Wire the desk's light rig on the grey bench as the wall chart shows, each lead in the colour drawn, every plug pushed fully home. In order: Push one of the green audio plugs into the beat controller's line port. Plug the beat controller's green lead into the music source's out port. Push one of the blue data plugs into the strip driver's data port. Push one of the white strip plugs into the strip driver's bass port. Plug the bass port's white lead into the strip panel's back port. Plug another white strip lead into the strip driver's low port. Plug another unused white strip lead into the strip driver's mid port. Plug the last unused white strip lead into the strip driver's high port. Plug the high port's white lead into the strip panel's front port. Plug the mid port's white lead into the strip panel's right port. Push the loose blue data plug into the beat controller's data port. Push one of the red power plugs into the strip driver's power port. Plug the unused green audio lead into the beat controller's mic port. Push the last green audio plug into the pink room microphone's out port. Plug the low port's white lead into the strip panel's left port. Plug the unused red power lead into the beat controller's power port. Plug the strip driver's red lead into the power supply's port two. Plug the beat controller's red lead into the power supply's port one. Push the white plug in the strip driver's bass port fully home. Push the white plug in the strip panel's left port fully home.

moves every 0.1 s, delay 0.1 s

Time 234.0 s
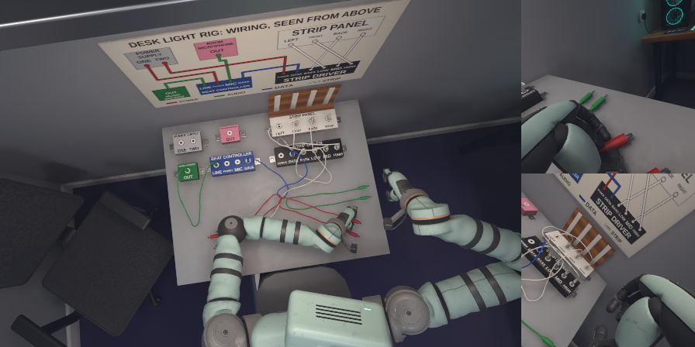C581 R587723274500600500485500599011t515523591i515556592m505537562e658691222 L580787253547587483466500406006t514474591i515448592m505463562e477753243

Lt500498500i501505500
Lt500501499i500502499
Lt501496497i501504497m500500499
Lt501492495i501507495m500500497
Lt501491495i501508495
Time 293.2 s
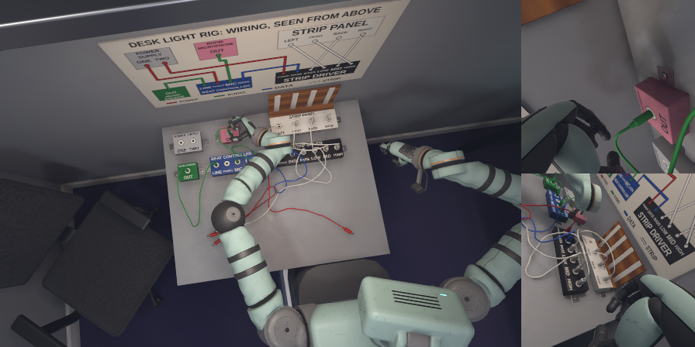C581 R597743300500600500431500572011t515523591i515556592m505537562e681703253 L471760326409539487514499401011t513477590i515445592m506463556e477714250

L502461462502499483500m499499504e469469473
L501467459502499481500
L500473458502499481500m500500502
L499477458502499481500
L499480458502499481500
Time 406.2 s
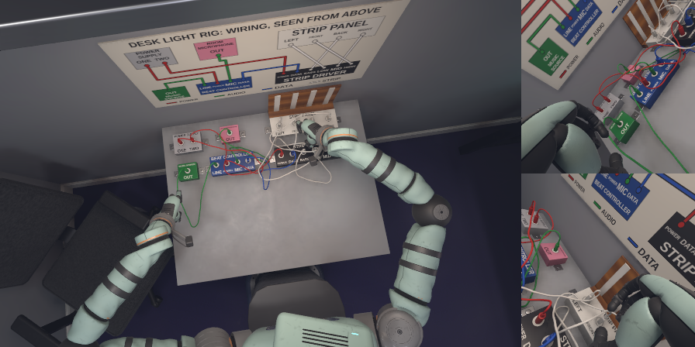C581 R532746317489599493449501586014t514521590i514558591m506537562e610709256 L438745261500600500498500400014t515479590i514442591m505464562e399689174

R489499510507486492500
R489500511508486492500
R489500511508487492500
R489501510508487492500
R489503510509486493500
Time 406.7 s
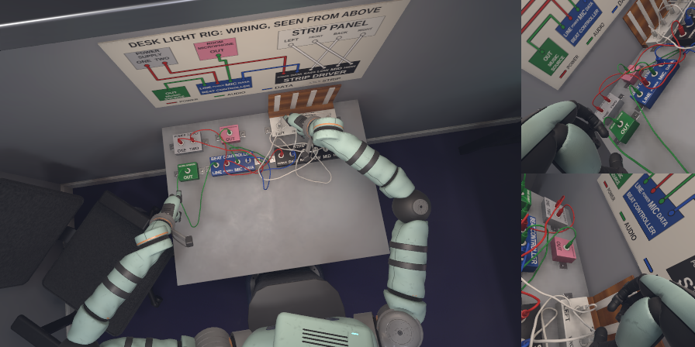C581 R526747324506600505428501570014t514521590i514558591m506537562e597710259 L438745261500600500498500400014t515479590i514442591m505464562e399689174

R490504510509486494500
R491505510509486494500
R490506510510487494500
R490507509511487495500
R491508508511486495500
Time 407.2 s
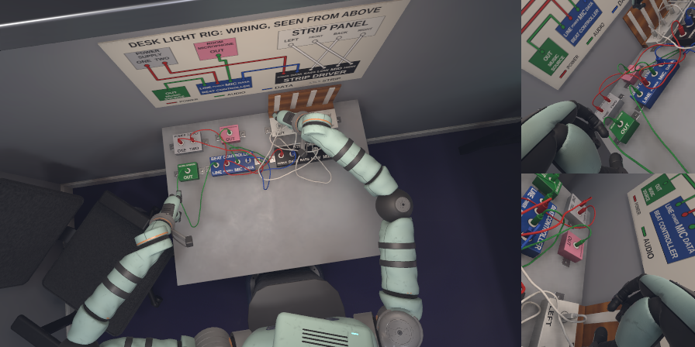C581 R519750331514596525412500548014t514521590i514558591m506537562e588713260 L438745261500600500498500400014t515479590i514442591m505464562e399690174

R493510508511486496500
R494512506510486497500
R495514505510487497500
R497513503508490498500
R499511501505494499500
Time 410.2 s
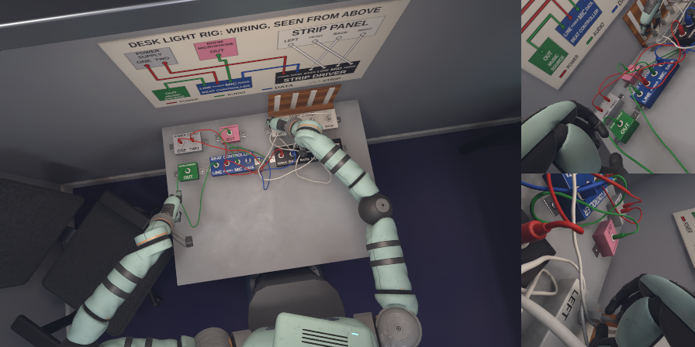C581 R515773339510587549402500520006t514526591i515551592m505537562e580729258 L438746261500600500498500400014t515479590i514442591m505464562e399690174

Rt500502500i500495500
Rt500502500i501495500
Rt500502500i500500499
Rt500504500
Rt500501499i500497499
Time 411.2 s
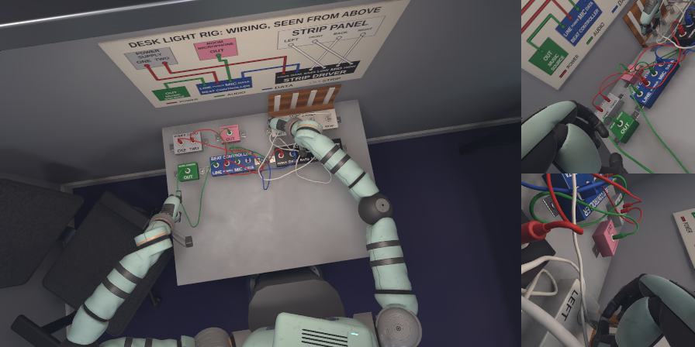C581 R515773339510587549402500520000t515528591i516546592m506537560e580729258 L437746261500600500498500400014t515479590i514442591m505464562e399690174

Ri501493496m500500497
Rt501509495i502491495
Rt501510495m500500497
R502500498t501510494m500500499
R503500498t501512493i502490494
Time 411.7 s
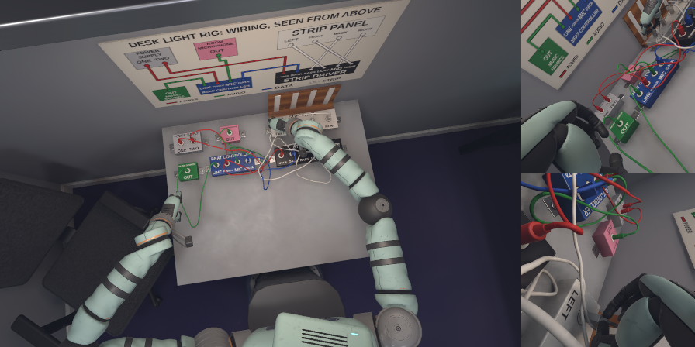C581 R515773339510587549402500520000t514528591i516545591m506537556e580729258 L438746261500600500498500400014t515479590i514442591m505464562e399690174

R503501498i502489494
R502502498
R502503498t502513492i502488493
R502504498
R502505499t502515492i502487493
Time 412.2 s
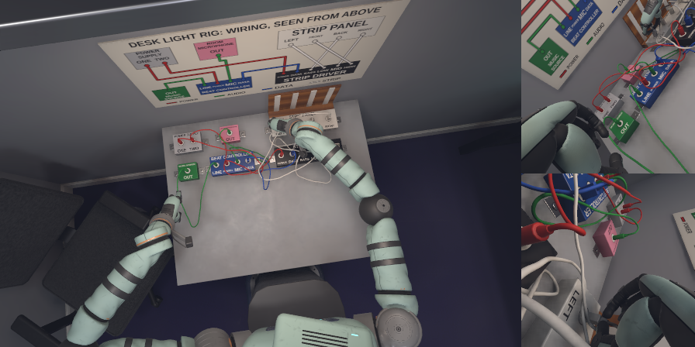C581 R515773338510587549402500520000t514528591i516545591m506537556e581729258 L438745261500600500498500400014t515479590i514442591m505464562e399689174

hold
R502506499t502516490i502487492
R502507499
R502508499t503517490i503486492
R502508500
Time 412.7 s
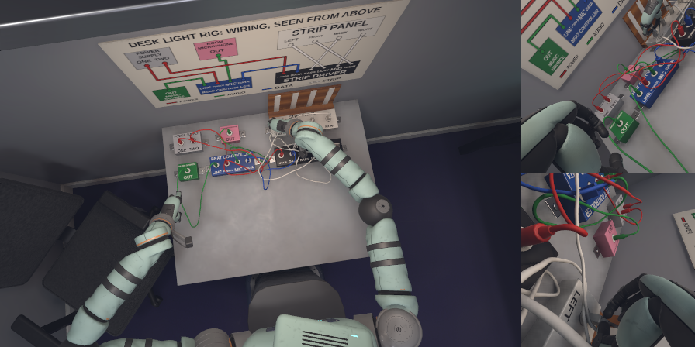C581 R515773338510587549402500520000t513528591i517544590m506537556e581730258 L438745261500600500498500400014t515479590i514442591m505464562e399689175

R503508500t504518489i503485492m500500499
Re498501500
Rt504519488i503484491
hold
Rt504520487i503484490
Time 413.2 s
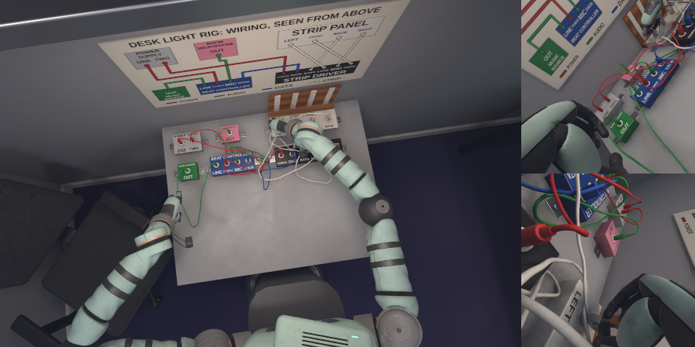C581 R515773338510587549402500520000t513528591i516544590m506537555e581729258 L438745261500600500498500400014t515479590i514442591m505464562e399689175

R502505500t504518489i503486492
R502502499t503509495i501496498m500500503
R502500498t502498499i499508501m500499506
Rt501494500i498512502m500500505
R501497499500499500500t501492501i497513502m500500505
R500492499t500493500i498508501
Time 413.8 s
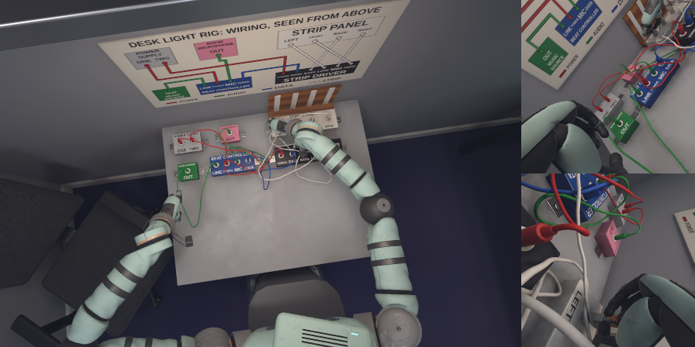C581 R515774338510587549402500520003t514527590i516550590m506536559e582729258 L438746261500600499498499400014t515479590i514442591m505464562e399690175

R500486497t500498499i499502500m499500504
R501479495500500500500i500499500
R502474495t500501500i500499500m500501500
R501472495m500500499
R501477496
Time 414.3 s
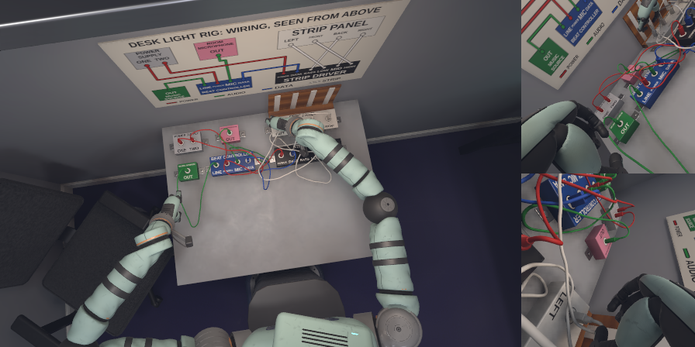C581 R515766337510587549402500519012t514522590i514557591m505536563e583725259 L438745261500600500498500400014t515479590i514442591m505464562e399689174

R501489497
hold
hold
R504487496
R507474493500501500500
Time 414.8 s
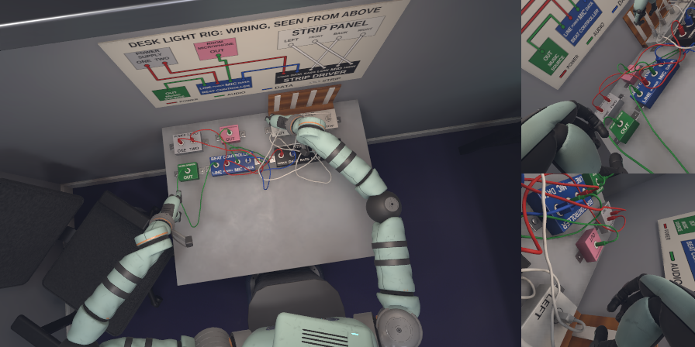C581 R515760337510587549402500519012t514522590i514557591m505536562e584722259 L438745261500600500498500400014t515479590i514442591m505464562e399689174

R514468486497507501500
R520468478494513502500e526477500
R524473474493516502500e530477497
R526480473493517503500e529481495
R527485472493517503500
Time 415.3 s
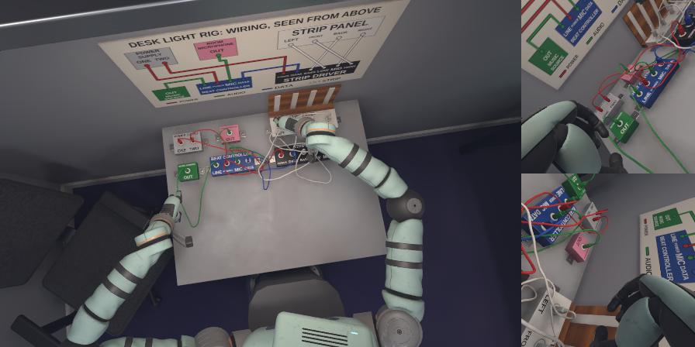C581 R523746328516590541406500535012t514522590i514557591m505536562e597712259 L438746261500600499498499400014t515479590i514442591m505464562e399690174

R528488471492517503500
R529491471492517504500
R529494472493517504500
R529495471493518504500
R529496471494518505500
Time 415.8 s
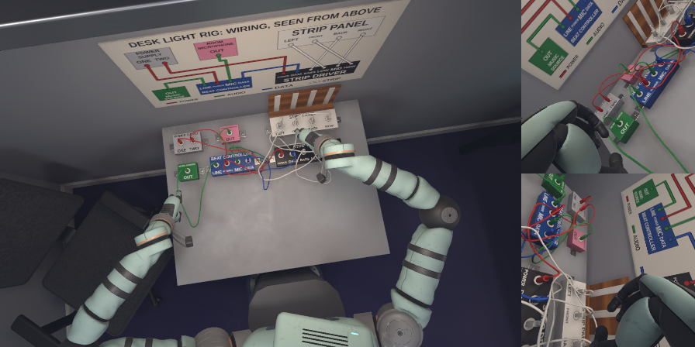C581 R538740312519595524422499563012t514522590i514557591m505536562e614704254 L438745261500600500498500400014t515479590i514442591m505464562e399690174

R528498471494517506500
R528499471494517506500
R528501472495518505500
R528502473495518506500
R527503473495518506500
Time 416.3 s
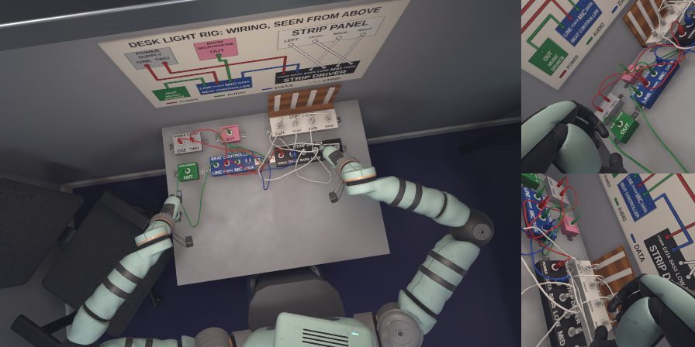C581 R553740296514598510447499585012t514522590i514557591m505536562e629699244 L438745261500600500498500400014t515479590i514442591m505464562e399690174

R526504474496517506500
R524506476497517507500
R521508479497517507500
R515508484497513505500
R509508490498508503500
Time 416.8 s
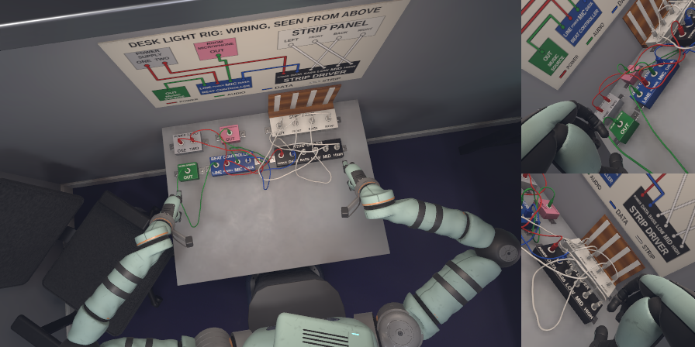C581 R566743283503600502478499597012t514522590i514557591m505536562e640696233 L438745261500600500498500400014t515479590i514442591m505464562e399690174

R505505495
hold
hold
hold
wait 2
R499499500
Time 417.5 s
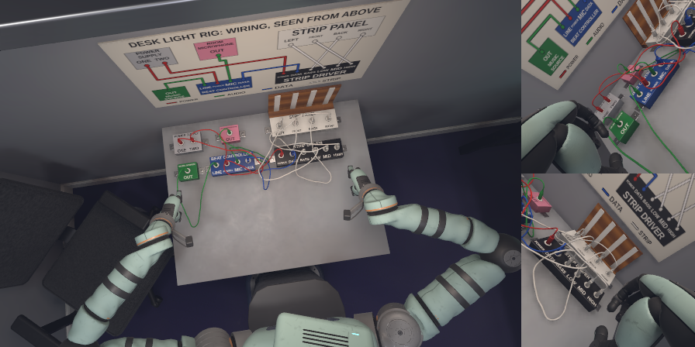C581 R568745281500600500485500599012t514522590i514557591m505536562e642697231 L438745261500600500498500400014t515479590i514442591m505464562e399690174

hold
hold
hold
hold
hold
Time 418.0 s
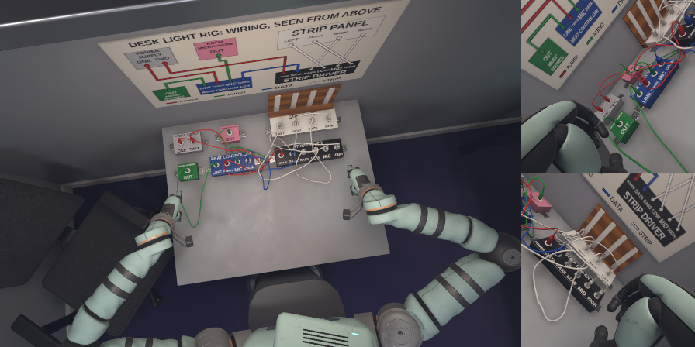C581 R568746281500600500484500599012t514522590i514557591m505536562e642697231 L438745261500600500498500400014t515479590i514442591m505464562e399690174

hold
hold
hold
hold
hold
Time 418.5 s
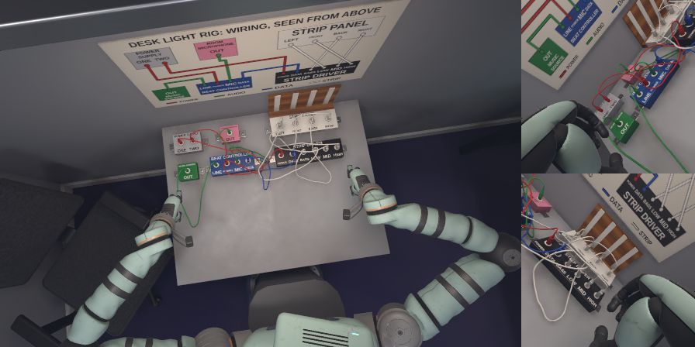C581 R568746281500600500484500599012t514522590i514557591m505536562e642697231 L438745261500600500498500400014t515479590i514442591m505464562e399690174

done
